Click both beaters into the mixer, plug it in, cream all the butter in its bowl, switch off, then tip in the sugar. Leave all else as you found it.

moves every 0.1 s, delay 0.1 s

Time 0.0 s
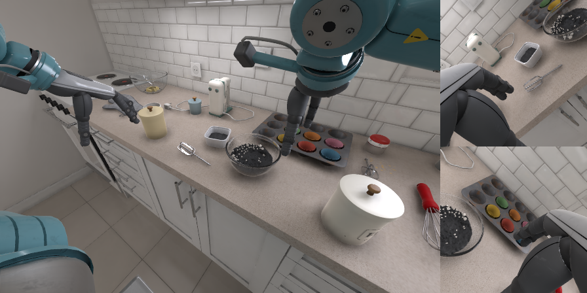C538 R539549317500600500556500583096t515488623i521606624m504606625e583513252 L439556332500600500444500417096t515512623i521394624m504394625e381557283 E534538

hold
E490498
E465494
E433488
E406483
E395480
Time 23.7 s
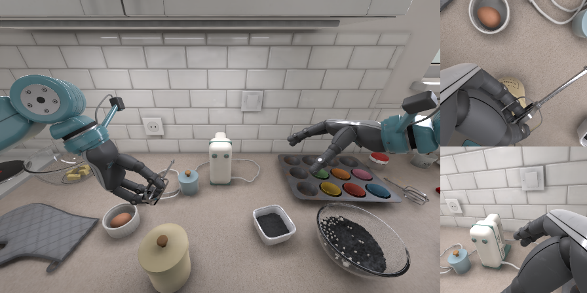C532 R549556328423564500500500600096t515488623i521606624m504606625e633553254 L469569312588547494547412507005t514466624i521444625m503447624e386550276 E500531

R479522537500500505500t500506502i500496501m500498500 L537519507503496500500
R474528546500500506500t500502501i500498501 L546524510503496500500
R475528546500500506500t500509502i500496501m500497500 L546523509503496500500
R475527544500500506500t500513503i500494502m500495501 L545522508504495500500
R475527544501501505500t500501500i500498500m500496500 L542521508504495500500
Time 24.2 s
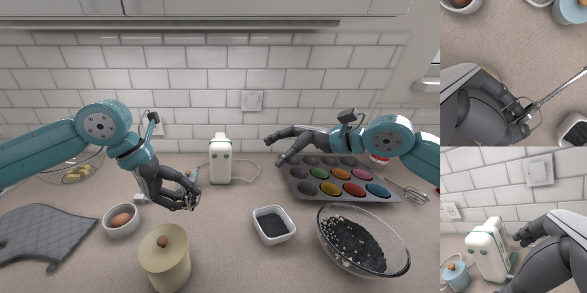C532 R537568347418557499499501600094t515494625i521602625m504604625e624561268 L489579316588547502547412506005t514466624i521444625m503447624e396553285 E500531

R475528545501501505500t500502500i500497501m500499500 L526514505
R475527546500501506500t500494498i500501499m500499499e464516529 L509505501
R474527545500501506500t500501500i500502499m500498500e460515528
R476525542501501505500t500510502i500496501m500494501e458514525 L499499500500500499500
R485517527t500497499i500503498m500499500
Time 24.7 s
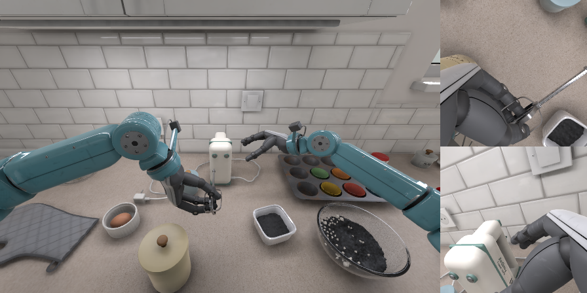C532 R524581370413549499499500600086t515497625i521596627m504600625e605571284 L498583318588547506547412505005t514466624i521444625m503447624e404556290 E500531

Rt500495499m500501500
hold
R501499500500500501500
hold
R500500501500500500500
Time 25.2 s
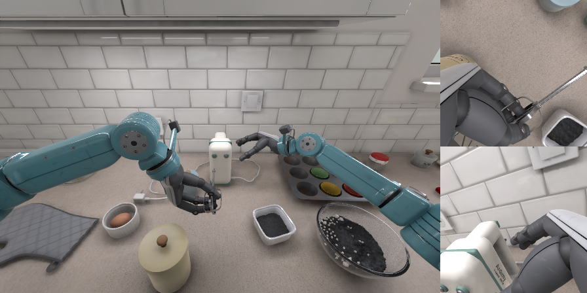C532 R521584375412547499499500600089t515494625i521596627m504600626e598573288 L498583318588547506546412505005t514466624i521444625m503447624e404556290 E500531

R498501500 L500500501
R487506500 L499500507
R475511501 L498501513
R470514502 L498502516
R472513501 L498502516
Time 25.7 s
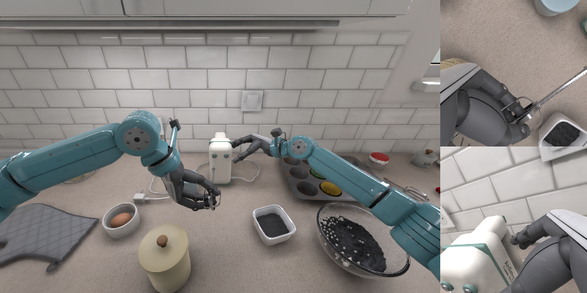C532 R514587375412547499499500600089t515493625i521596627m504600626e595575289 L497584322588547506546412505005t514466624i521444625m503447624e405556290 E500531

R476512500 L498501515
R479511500i500505498 L498501515
R486508499t500502500i501507498 L498501516
R493505499t500509502i500501500m500497500 L498502515
Rt500516502i500495501m500495500 L498501509
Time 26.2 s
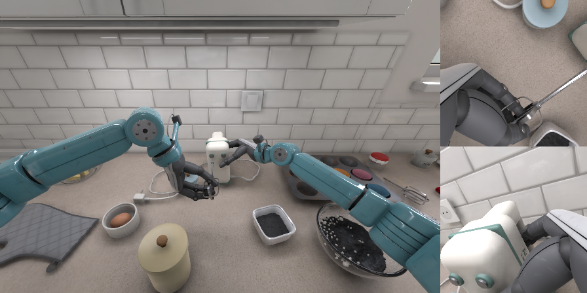C532 R504592376412547500500500600092t515493624i521600626m504600626e587577291 L496585330588547506546412505005t514466624i521444625m503447624e407557291 E500531

Rt500515502i500491502m500495500 L499500503
Rt499511501m500496500
Rt499504500i500499500m500499500
Rt499500500i500501500m500501500
Rt499499500i500503499m500502500
Rt499509501i500494501m500499500
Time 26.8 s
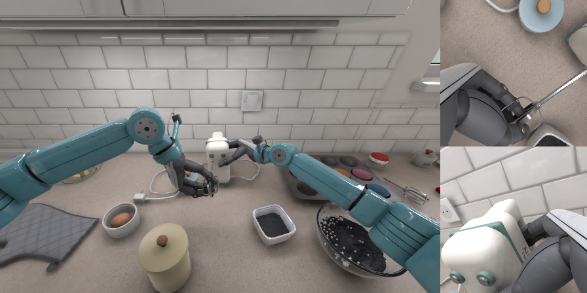C532 R504592376412547500500500600082t516499625i521598627m504595625e587577291 L496585332588547506546412505005t514466624i521444625m503447624e407557292 E500531

Rt500527501i499479503m500492500
Rt502546496i499469501m500486499 L500500500
Rt502546496i499471501
hold
Ri500480500m500492499
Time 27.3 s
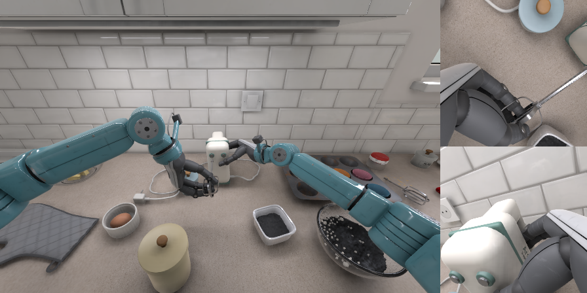C532 R504592376412547500500500600069t516504625i520588628m504588625e587577291 L496585332588547506546412505005t514466624i521444625m503447624e407557292 E500531

Rt501541495
hold
hold
hold
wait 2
L498500506499500499500
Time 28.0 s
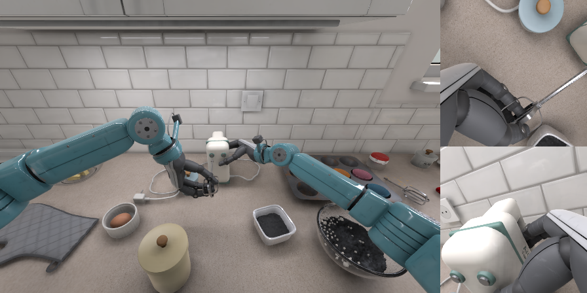C532 R504592376412547500500500600069t515504625i520589628m504588625e587577291 L496585332588547506546412505005t514466624i521444625m503447624e407557292 E500531

L497500512499499498500
L498500509
hold
L500499500
hold
hold
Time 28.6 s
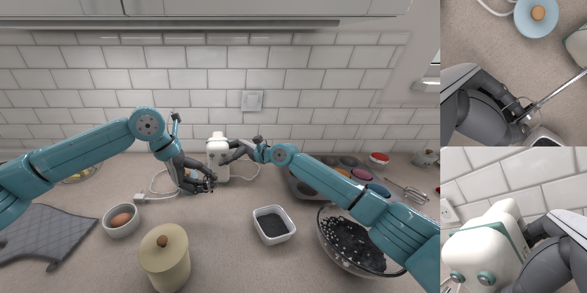C532 R504592376412547500500500600069t515505625i520589628m504588625e587577291 L496585335589545506545411507005t514466624i521444625m503447624e408557292 E500531

L500501501e499497500
L500502502502500500500t500487496m501504498
L499501503
L499501503502500500500
hold
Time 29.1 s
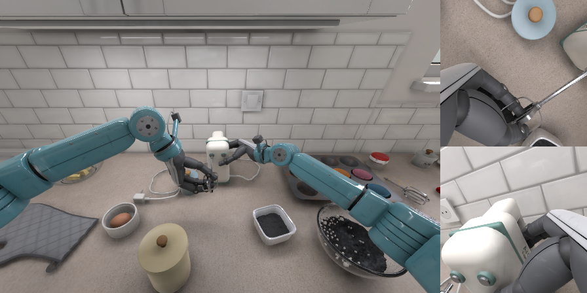C532 R504592376412547500500500600069t515505625i520589628m504588625e587577291 L496585336589545507545411505005t513465624i521444625m504447624e408556292 E500531

Lt502489497
Lt503490497
hold
L500500500500499500500
L502499498498496500500
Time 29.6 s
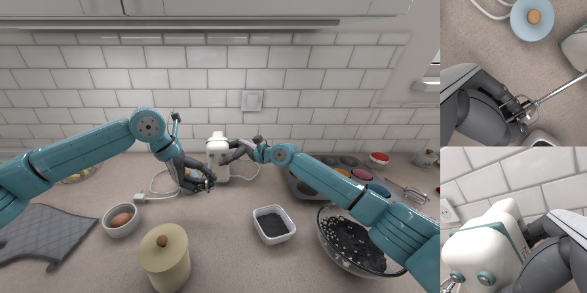C532 R504592376412547500500500600069t515505625i520589628m504588625e587577291 L496585336589545508545411504002t514463623i521445625m504448624e408556292 E500531

L504498496497493499500
L503498496497494499500
hold
L500500500
hold
